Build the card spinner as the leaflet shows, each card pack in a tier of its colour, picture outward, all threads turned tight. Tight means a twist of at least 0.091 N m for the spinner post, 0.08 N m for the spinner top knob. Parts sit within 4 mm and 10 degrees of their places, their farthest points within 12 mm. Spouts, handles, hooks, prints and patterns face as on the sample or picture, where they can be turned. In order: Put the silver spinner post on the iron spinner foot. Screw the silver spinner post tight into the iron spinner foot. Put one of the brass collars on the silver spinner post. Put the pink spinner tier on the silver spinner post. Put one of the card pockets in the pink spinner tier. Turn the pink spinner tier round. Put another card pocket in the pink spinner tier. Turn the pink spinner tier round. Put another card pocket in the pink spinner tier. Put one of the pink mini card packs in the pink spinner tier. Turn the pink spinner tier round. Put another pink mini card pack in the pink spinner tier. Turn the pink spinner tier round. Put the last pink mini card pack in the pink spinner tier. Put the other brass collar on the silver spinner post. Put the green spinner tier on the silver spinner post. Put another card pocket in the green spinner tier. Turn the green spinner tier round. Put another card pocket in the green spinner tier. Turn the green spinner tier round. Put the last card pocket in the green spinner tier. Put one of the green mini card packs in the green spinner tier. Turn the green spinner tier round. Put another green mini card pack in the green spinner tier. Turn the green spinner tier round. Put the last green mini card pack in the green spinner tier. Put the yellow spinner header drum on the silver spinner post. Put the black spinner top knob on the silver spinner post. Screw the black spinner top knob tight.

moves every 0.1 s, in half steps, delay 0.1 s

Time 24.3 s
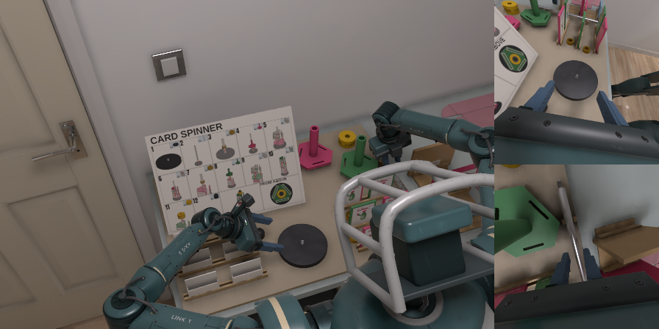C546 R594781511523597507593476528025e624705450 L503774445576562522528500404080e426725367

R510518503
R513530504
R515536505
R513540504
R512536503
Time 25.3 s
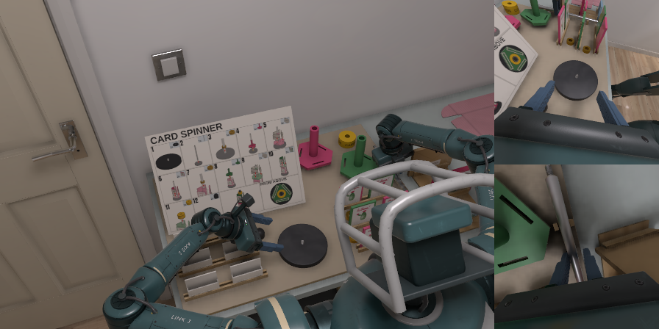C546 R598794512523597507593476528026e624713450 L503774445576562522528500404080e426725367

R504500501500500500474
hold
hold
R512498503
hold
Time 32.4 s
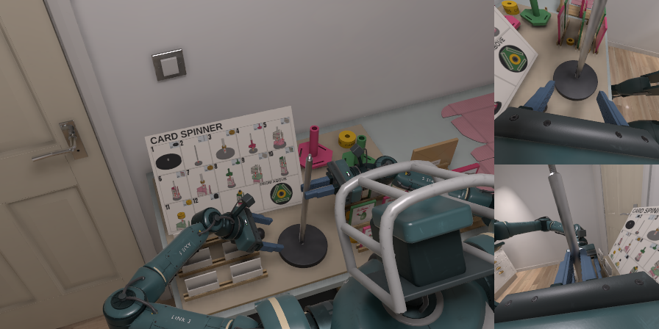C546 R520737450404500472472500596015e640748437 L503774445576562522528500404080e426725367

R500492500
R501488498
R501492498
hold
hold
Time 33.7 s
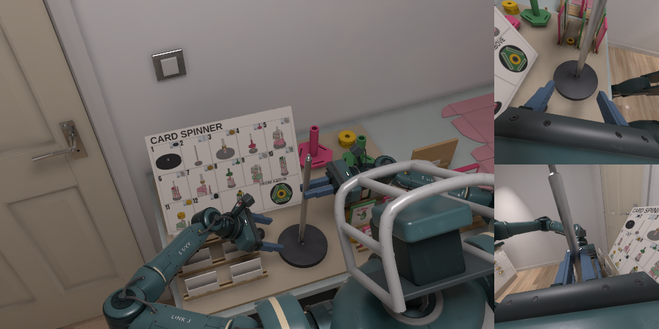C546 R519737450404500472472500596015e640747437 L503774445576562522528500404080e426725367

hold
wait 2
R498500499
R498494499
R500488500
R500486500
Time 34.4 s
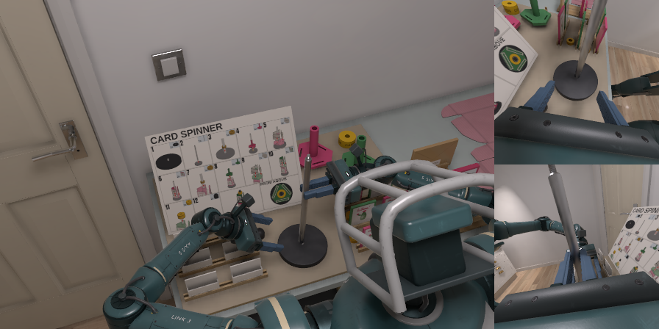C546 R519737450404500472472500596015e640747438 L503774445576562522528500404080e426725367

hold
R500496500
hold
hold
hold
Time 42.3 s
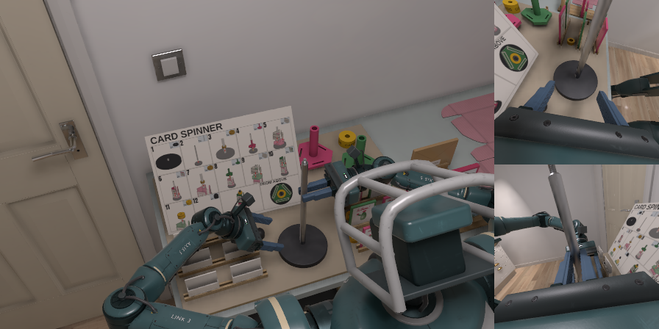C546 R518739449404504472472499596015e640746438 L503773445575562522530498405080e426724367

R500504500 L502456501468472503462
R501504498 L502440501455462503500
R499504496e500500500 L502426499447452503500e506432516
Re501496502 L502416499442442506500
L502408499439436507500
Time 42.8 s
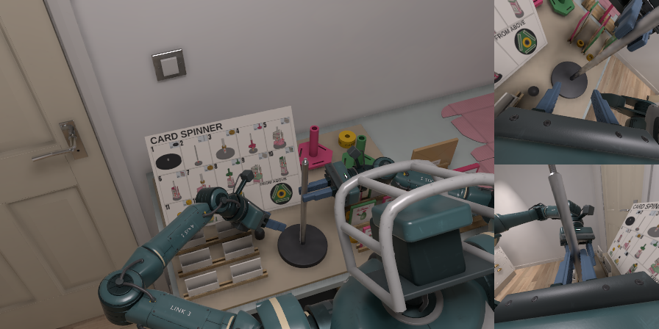C546 R518739449404503472472500596015e640747438 L503758445565573521560467427053e427713369

L502406499439430507500
L500408500443428508500
L500406500447426509500e534414518
L502406501452422509500e541412516
L502406499455420512500e549412512
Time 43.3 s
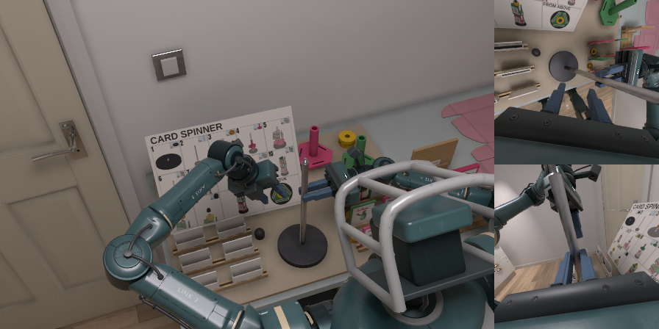C546 R518739449404503472472500596015e640746438 L503732445545588515589454501042e433691374

L501406498457420512500e555416512
L500406500461418513500e560418509
L504410501466416515500
L518424503470416516500
L533442508474416517500
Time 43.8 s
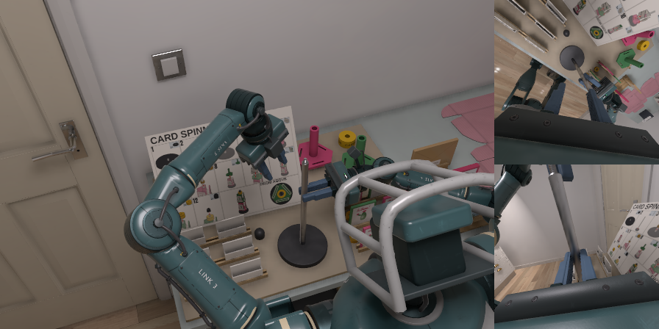C546 R518739449404503472472500596015e640746438 L504708445523597509562479576042e448668377

L550468513478418518500
L563490514482424518500
L558504515487438515500
L545510511492452512500
L529512507496468507500e547488510
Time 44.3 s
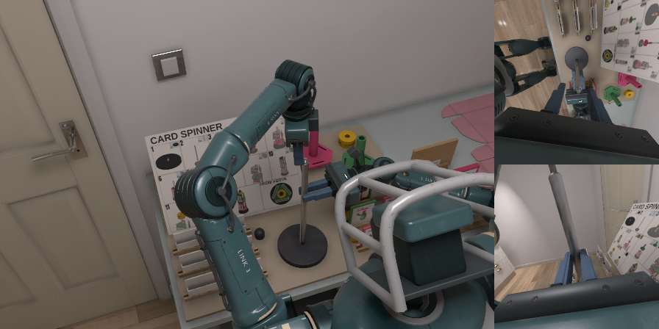C546 R518739449404503472472500596015e640746438 L518702449503600501502499600042e472656384

L517508505499480504500e530492503
L508504502499490502500e514498502
hold
hold
hold
hold
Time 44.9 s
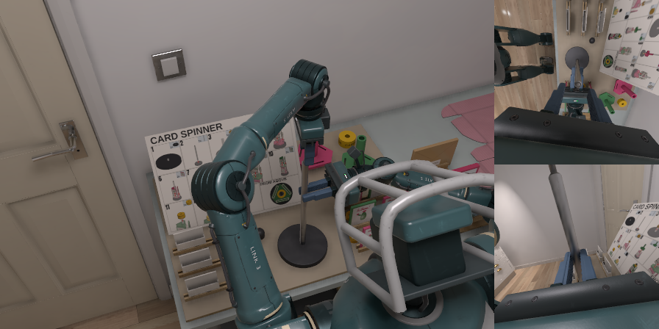C546 R518739449404503472472500596015e640746438 L521704449500600500488500599042e479655386

hold
L498508499
L496516501
L495526503
L495532503
L496534501
L498534499
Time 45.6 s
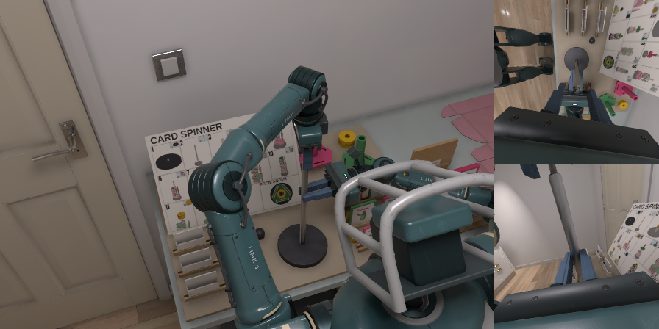C546 R518739449404503472472500596015e640746438 L520709450500600500489500599042e478656387

L500528500
L498520499
L498510499
L500504500
hold
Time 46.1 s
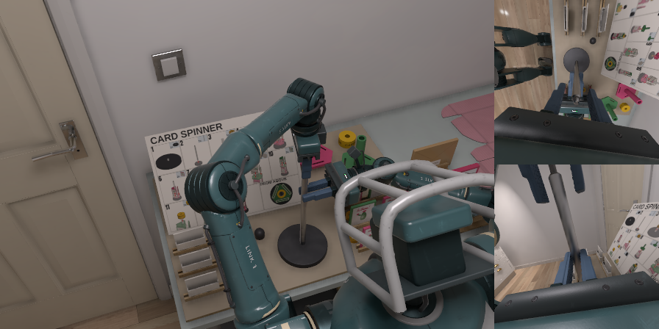C546 R518739449404503472472500596015e640746438 L520716450500600500489500599042e476657388

L500500500500500500460
L500498500500500500460
L500500500500500500460
hold
hold
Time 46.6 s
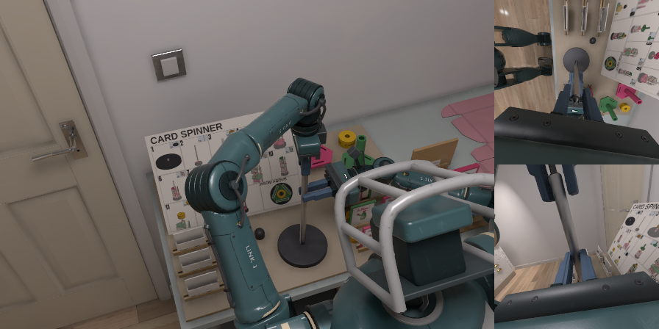C546 R518739449404503472472500596015e640746438 L520716450500600500489500599019e476657388

hold
hold
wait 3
R499504496502498499515
hold
R499502498
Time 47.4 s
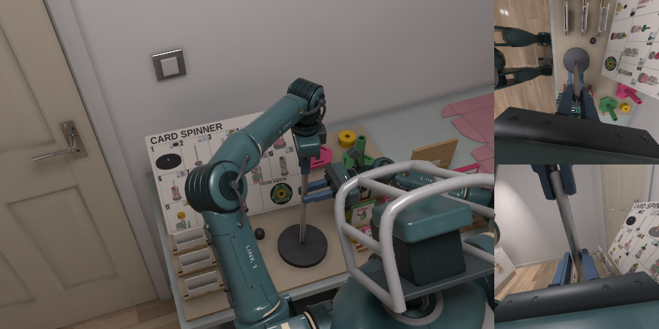C546 R518740449404504472471499596025e640746438 L520716450500600500489500599015e476657388

hold
R506504502501500498500 L500500500500512500500
R515508505500502494500 L500502500502534501500
R531520509502504486500 L498504499502562501500
R549534517504504478500 L498504499502588501500
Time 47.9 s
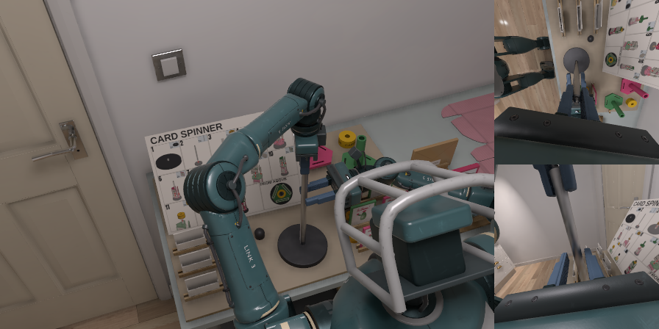C546 R520741449404507472472500596030e642745438 L520716450500600500506500600015e476658388

R561552520507506471540 L498504499502604501500
R561572518508508461500 L498504499502610501500
R538590511509510455500 L499504498502610501500e481522513
R504602501509510455500 L499504498502610501500
R475606493509510457500 L498504499502610501500
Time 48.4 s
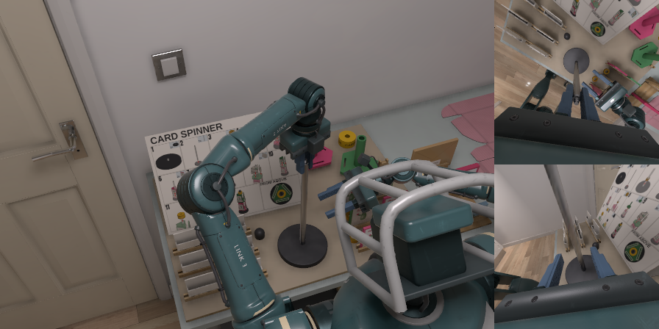C546 R533759453410540481480501598056e652735436 L520716450500600500585500553015e470664393

R458604488508510459500 L498506499500612500500
R456596487507510462500 L496506499500610500500
R460584488505508468500 L497506497502610501500e486522511
R471566491505506476500 L497506497502610501500
R487546496 L496506499500610500500
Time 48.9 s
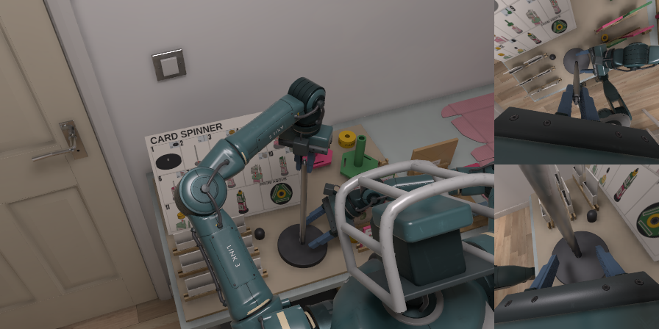C546 R523785450427568490487501599070e637728446 L520716450500600500589500455015e467671397

R496530501501502496500 L496506499500612500500
R500522500 L496506499500612500500
R500512500 L496506499500610500500e493520508
R500506500 L494506500500610500500
L496506501501610502500
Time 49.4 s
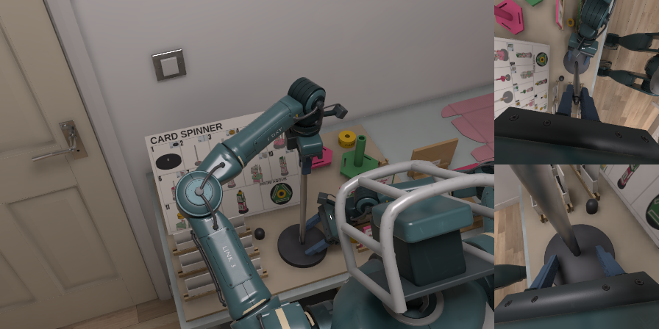C546 R523791450429570492489500599070e632730447 L521716450500600500509500400015e465677400

L494506500502610501500
L494506500502610501500e494512505
L493506502500610500500e498498499
L495506503501610502500
L496506501501610502500e498500499
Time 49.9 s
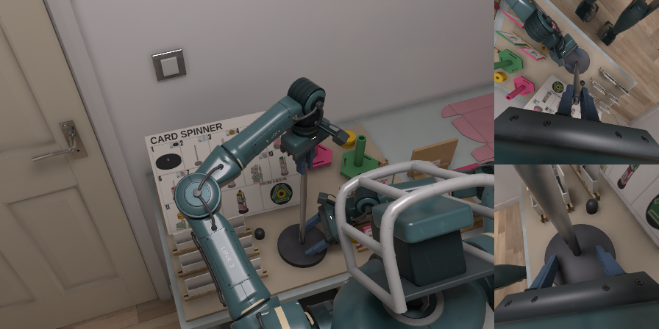C546 R523791450429570492489500599070e632730447 L521716450500600500420500440015e465680402

L496506501502598501500e497498497
L494506500500576500500
L494506500500550500500
L496506501
L496506501500506500500
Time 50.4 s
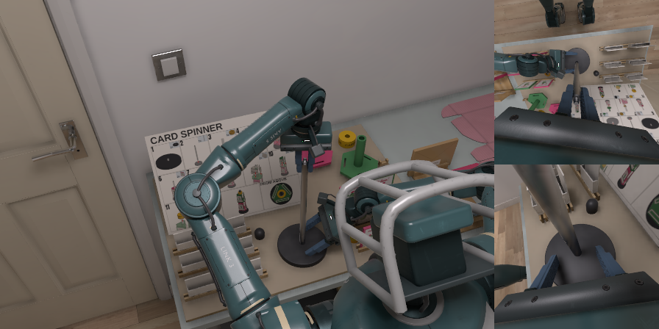C546 R523791450429570492489500599070e632730447 L520716450500600500400500505015e465681402

hold
hold
L496502501500498500511
L496500501500496500500
L496500501500478500500
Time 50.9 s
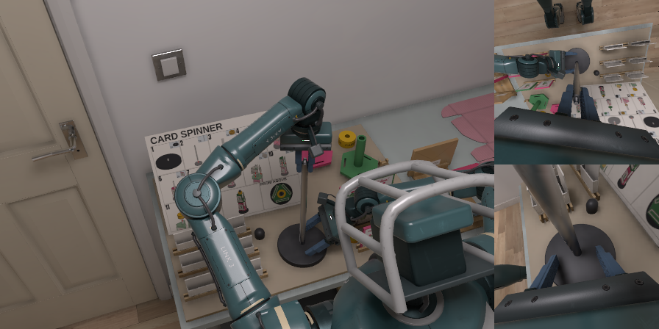C546 R523791450429570492489500599070e632730447 L520716450500600500400500506019e465681402

L498500499500454500500
R502506501 L500500500500426500500e501482490
R500508500 L500500500500406500500
R500512500 L500500500500398500500
R502516501 L501500502501396498500
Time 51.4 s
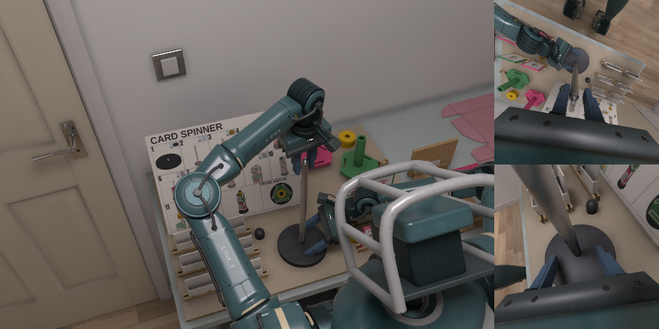C546 R522791450429570492489500599070e632730447 L520716449500600500415500448026e465678401

L501500502501394498500e506476487
L499500502498394499500
L500500500498394499500
L499502502501394498500
L499500502500394500500e507476483
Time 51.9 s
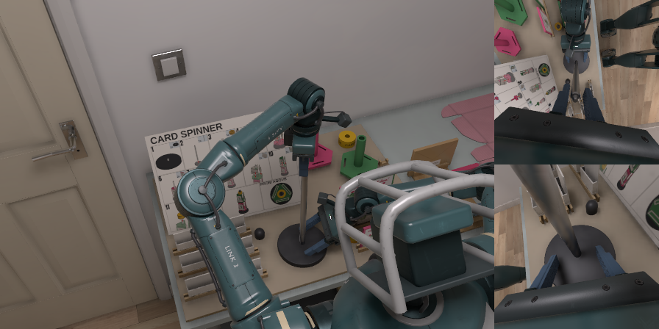C546 R522791450428569492489500599070e632731447 L520716450500600500496500400026e466673398

L499500502498394499500
L500500500498394499500
L499500502501396498500e511474484
L499500502500396500500
L502500501500394500500
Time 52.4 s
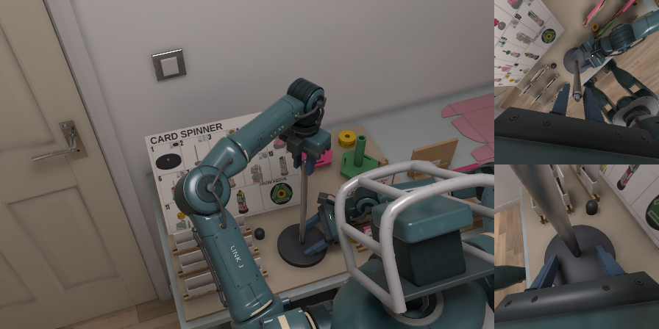C546 R522791450428569492489500599070e632731447 L520716450500600500580500441026e469666394

L501502502500394500500
L499500502498394499500e520474483
L499500502499394498500
L499500502501394498500
L500502500500396500500
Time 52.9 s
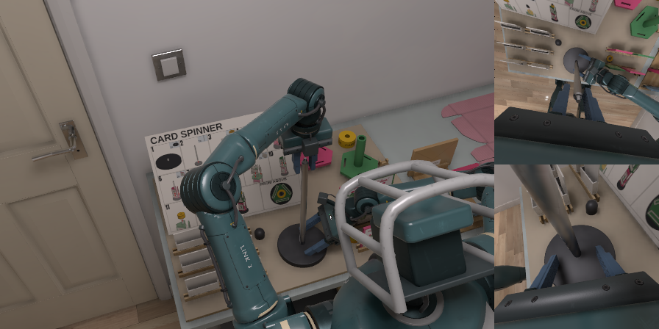C546 R522791450428569492489500599070e632731447 L520716450500600500594500534026e473660390

L500500500498396499500e530474482
L499500502498396499500
L499500502498394499500e515488492
L499500502498394499500e500500500
L498502501500398500500e496504501
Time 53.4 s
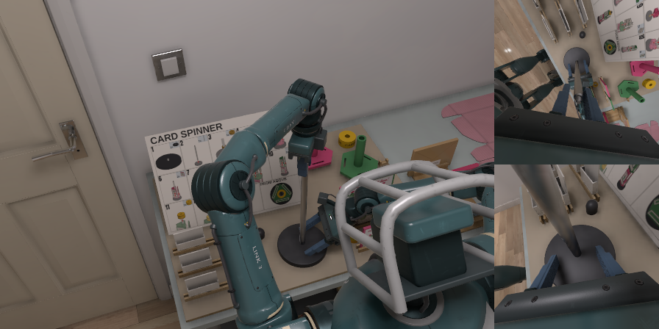C546 R522791450428569492489500599070e632731447 L520716449500600500524500597026e479654386

L499502502500416500500e496504501
L499500502500440500474
L499500502500468500500
hold
L501500498498498499500
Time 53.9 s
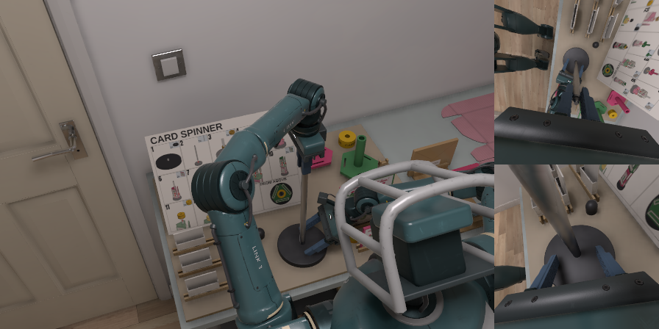C546 R522791450428569492489500599070e632731447 L520716450500600500468499595016e479654386

L501500498498504499500
L501500498500524500500
L501500498500548500500
L501502498500574500500
L501502498500596500500
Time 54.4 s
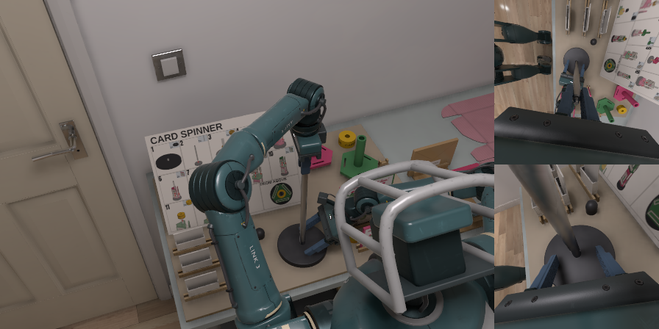C546 R522791450428569492489500599070e632731447 L520716450500600500490500599015e478656387

L501502498500606500500
L501502498500608500500
L501502496502610501500
L499502496500610500500e480520511
L499502498500608500500
